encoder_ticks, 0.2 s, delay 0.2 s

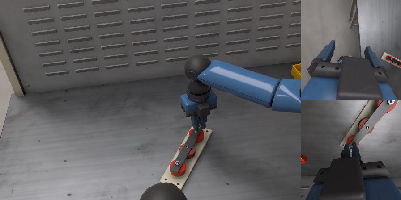R joints -12 38 54 0 -93 -140, 641 -96 82, 0 0 -100, 47 88 0, 12. L joints 28 8 137 0 -115 5, 444 408 283, 45 24 -86, 53 -85 4, 94. Torso joints 785. Base. Camera 103 570 1002, 54 -49 -68, -72 -69 -9
1911,2485,2666,2047,992,457,12,2363,2141,3611,2045,737,2102,94,785,0,0,2048

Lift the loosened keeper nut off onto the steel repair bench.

1914,2366,2856,2048,922,894,0,2363,2142,3610,2045,737,2103,94,785,0,0,2048
